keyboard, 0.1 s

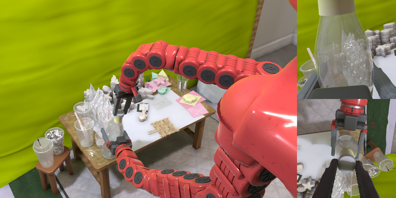R -93 820 976, -23 97 11, -90 -16 -41, 32. L -134 958 1017, -38 7 92, 92 17 36, 72. Camera 1099, 1 61 79, 100 -2 0

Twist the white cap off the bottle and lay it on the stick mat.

R> r1 i3 q11 l1 x32 L> x10
